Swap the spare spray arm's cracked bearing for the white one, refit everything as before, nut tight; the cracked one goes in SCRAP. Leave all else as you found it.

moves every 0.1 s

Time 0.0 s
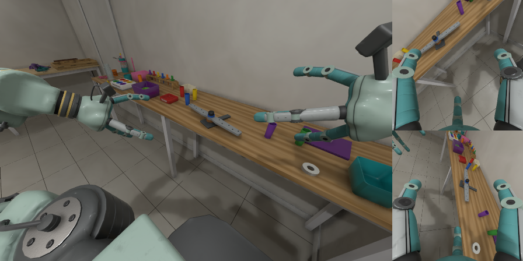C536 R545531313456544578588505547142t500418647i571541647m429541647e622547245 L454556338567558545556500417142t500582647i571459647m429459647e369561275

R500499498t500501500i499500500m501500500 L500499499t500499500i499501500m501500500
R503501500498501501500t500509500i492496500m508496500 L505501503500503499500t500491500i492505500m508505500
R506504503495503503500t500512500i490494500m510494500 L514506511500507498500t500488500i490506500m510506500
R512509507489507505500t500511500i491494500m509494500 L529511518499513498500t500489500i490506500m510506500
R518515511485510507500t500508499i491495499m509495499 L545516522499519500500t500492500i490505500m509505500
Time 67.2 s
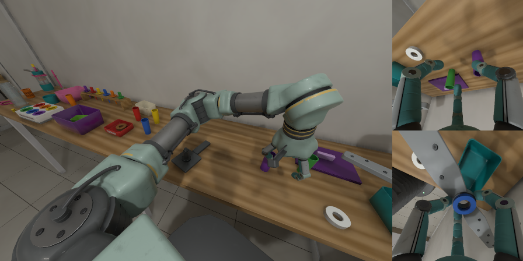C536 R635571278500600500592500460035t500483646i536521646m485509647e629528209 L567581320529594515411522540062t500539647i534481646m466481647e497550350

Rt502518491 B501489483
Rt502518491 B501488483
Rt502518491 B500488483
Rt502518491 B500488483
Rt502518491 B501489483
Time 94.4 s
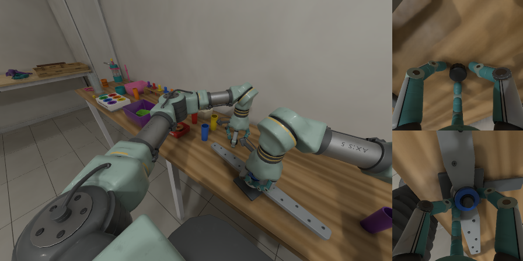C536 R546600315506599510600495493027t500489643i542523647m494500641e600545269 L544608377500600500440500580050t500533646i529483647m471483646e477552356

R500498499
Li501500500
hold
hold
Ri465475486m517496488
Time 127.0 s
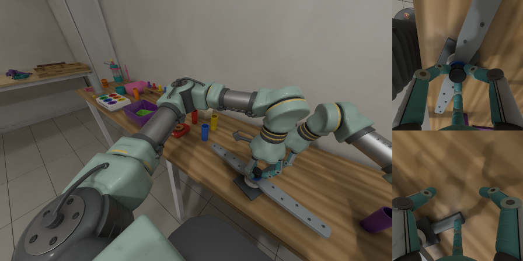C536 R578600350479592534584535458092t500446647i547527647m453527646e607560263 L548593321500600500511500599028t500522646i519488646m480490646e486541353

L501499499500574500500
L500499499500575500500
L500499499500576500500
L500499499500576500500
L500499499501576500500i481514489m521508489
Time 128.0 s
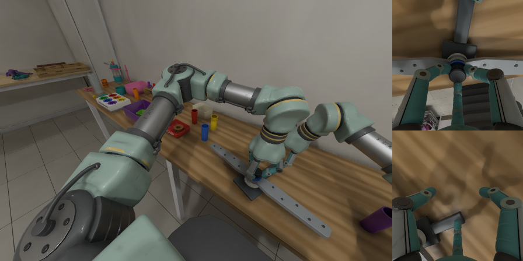C536 R578600350479592534583535457092t500446647i547527647m453527646e607560263 L548593321500600500590500455028t500522646i519489646m481489646e485530351

L500500499500575500500
L500500500500576500500
L500500500500576500500
L500499500500576500500
L500500499500573500500
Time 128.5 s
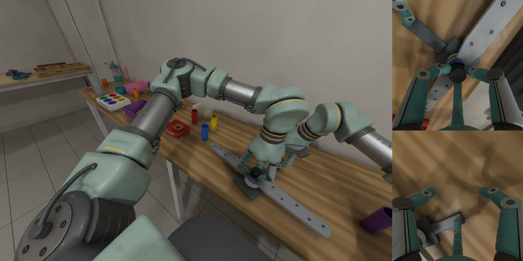C536 R578600350479592534584535458092t500446647i547527647m453527646e607560264 L548593321500600500523500403028t500522646i519489646m481489646e484526350

L501500499500561500500
L501499499500547500500
L501499499500535500500
L500500500500529500500
L500500499501527500500t500484493i480515488m522509488
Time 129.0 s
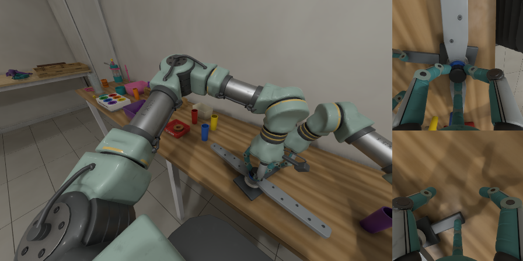C536 R578600350479592534584535457092t500446647i547527647m453527646e607560263 L548593321500600500461500408028t500522646i518488646m480490646e484524349

L500500499501526500500t500481491i478517486m525510486
L500500499500526500500t500479489i476519483m528511483
L500500499500524500500t500478489i475520482m530511482
L500499500500518500500
L500499500500511500500i477521482m531509482
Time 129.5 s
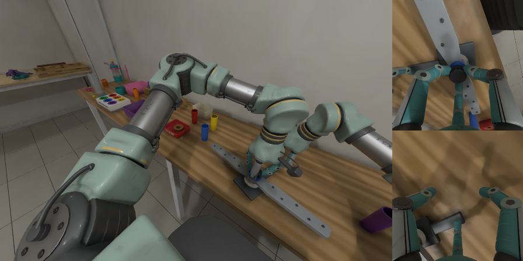C536 R578600350479592534583535457092t500446647i547527647m453527646e607560264 L548593321500600500433500426027t500521645i516487646m479492645e484523349

hold
Li478523482
Rm489510500
Lm532507482
hold
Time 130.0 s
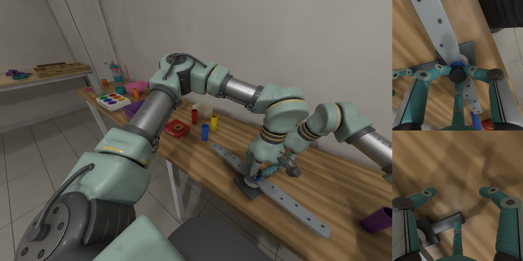C536 R578600350479592534584535457092t500446647i547527647m453527646e607560264 L548593321500600500432500427027t500521646i516487646m480492645e484523349

Li479524483
L501499499500504500500
L501499499500507500500
L501499499500510500500
L500499499500511500500i479524483m532507482
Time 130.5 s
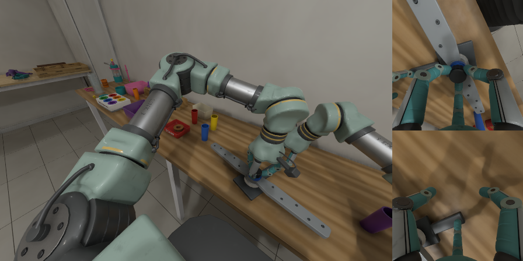C536 R578600350479592534584535457092t500446647i547527647m453527646e607560264 L548593321500600500428500430027t500521646i517488646m480491645e484523349

hold
hold
Rm490510500
hold
Lt499479489i478524482m532507481
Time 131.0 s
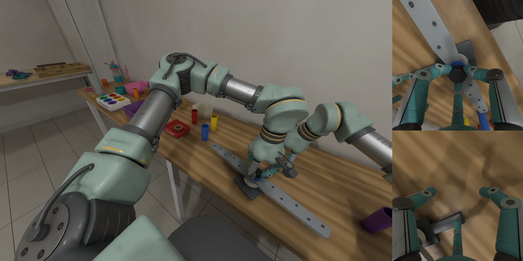C536 R578600350479592534584535457092t500446647i547527647m453527646e607560263 L548593321500600500424500435026t500521646i518489646m481490645e484522349

hold
hold
hold
hold
hold
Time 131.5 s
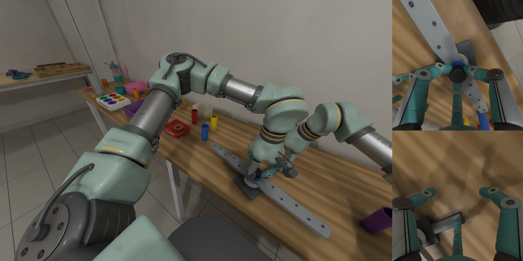C536 R578600350479592534584535457092t500446647i547527647m453527646e607560263 L548593321500600500424500435026t500521646i519490646m482489645e484522349

L501499499500506500500
L501499499500510500500t499478489i477521483m530509482
L501499499501511500500
hold
hold
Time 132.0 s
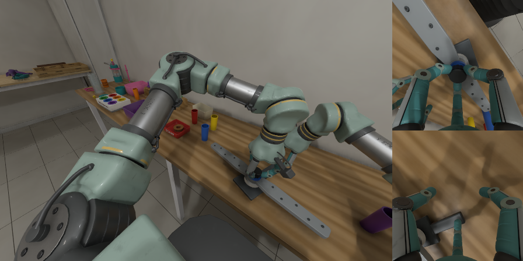C536 R578600350479592534584535457092t500446647i547527647m453527646e607560263 L548593321500600500419500441026t500521646i518490646m482489645e485522348

hold
hold
L501499499500502500500t499483493i481514489m524508488
Lt500494498i494506497m509503497
Lt500501500i501500500m500499500
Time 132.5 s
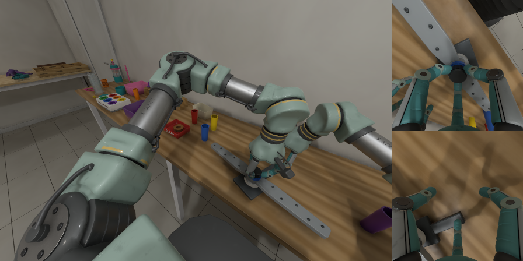C536 R578600350479592534584535457092t500446647i547527647m453527646e607560264 L548593321500600500418500442028t500522646i518489646m480490646e485522348

L500500499500502500500t500502500i502500500m499498500
L500500499t500503500i503499500m499497500
L500498499t500503500i504499500m498497500
L500486499500500500500t500513500i512493500m489493500
R499505498 L497472499501499498500i512493500m489494500
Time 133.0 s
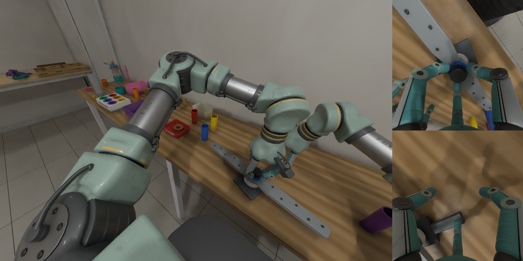C536 R578600350479592534583535457092t500446647i547527647m453527646e607560263 L548593321500600500417500444039t500528646i523487646m476486646e484522348

R499495498 L487455500503499494500
R500481497502500498500 L473445501506499489500
R501462490502501494500m490509500 L456443503508499486500
R502444481502502490500 L445446503509500485500t500501500
R505436468502502487500m505494500 L445456503509500486500
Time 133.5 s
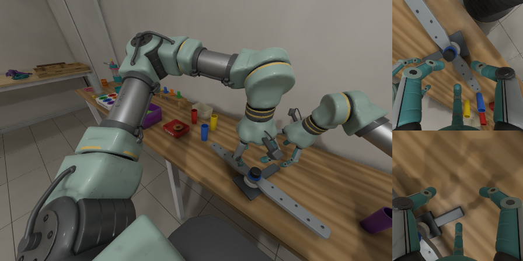C536 R578590347485592535585531457101t500446647i547527647m444536647e608554262 L536573322515599508419517443059t500538646i532481646m467481646e467512347

R508437457501503486500m509492500 L454466502508500488500
R512443449501503485500m509492500 L470479501505500492500
R514448445500503485500 L485488500
R513457450500503486500e514463470
R510464460500502489500
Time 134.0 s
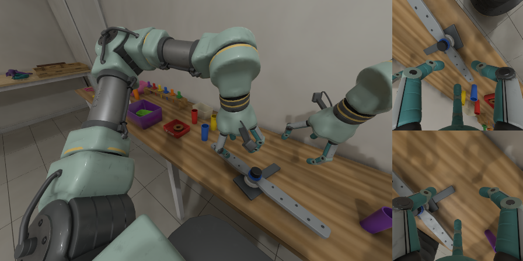C536 R583570330503593537588515454092t500446647i547527647m453528647e615536251 L527566323523596514421527445060t500538646i532481646m467481646e451510346

R506477474500502492500
R503486486
hold
hold
hold
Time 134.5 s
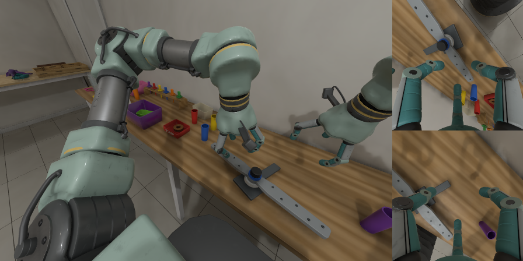C536 R585566326509592537588510453092t500446647i547527647m453527647e616531247 L527566323523596514421527445060t500538646i532481646m467481646e450510346

R500499498
hold
hold
L500498498
hold
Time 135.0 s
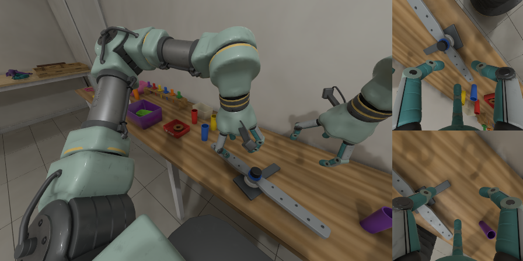C536 R585566325509593537588510453092t500446647i547527647m453527647e616531247 L527566323523596514421527445060t500538646i532481646m467481646e450510346

hold
hold
hold
hold
hold
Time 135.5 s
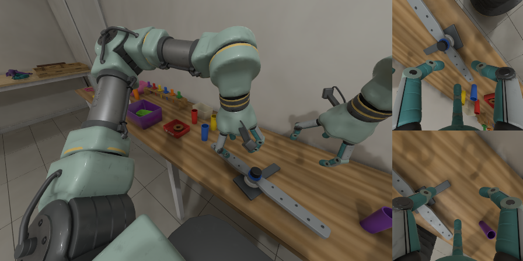C536 R585566325509593537588510453092t500446647i547527647m453527647e616531247 L527566323523596514421527445060t500538646i532481646m467481646e450510346

done
